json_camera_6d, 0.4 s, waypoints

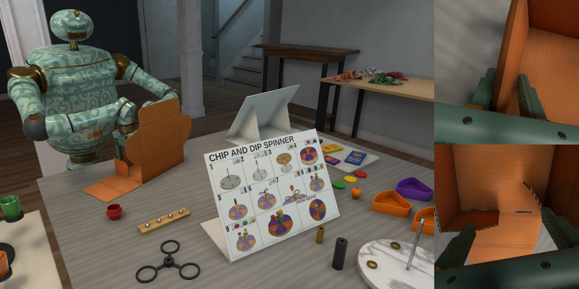R -346 59 1232, 2 92 39, 94 11 -31, 92. L -232 40 1424, 33 93 13, -57 31 -76, 31. Base. Camera 617, -1 -92 -39
{"right": {"position": [-0.346, 0.059, 1.232], "rotation": [0.328, -0.378, 0.866, 0.944, 0.114, -0.308], "gripper": 0.092}, "left": {"position": [-0.232, 0.040, 1.424], "rotation": [0.749, -0.171, -0.640, -0.575, 0.311, -0.757], "gripper": 0.031}, "base": [0.000, 0.000, 0.000]}

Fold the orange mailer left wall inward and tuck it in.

{"right": {"position": [-0.348, 0.072, 1.237], "rotation": [0.330, -0.376, 0.866, 0.944, 0.131, -0.303], "gripper": 0.094}, "left": {"position": [-0.225, 0.041, 1.431], "rotation": [0.745, -0.174, -0.644, -0.576, 0.319, -0.753], "gripper": 0.020}, "base": [0.000, 0.000, 0.000]}
